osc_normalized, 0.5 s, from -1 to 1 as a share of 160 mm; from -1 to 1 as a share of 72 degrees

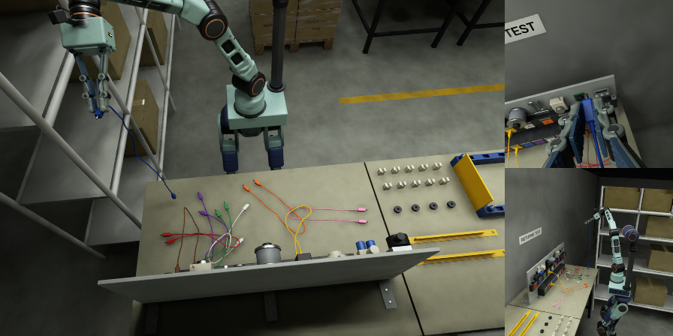R 470 -372 665, 80 1 -60, 1 -100 0, 13. Base. Camera 993 -42 1164, -53 2 -85, 9 100 -3

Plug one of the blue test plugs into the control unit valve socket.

[0.000, 0.000, 0.000, 0.000, 0.000, 0.000, 1.00, 0.000, 0.000, 0.000]
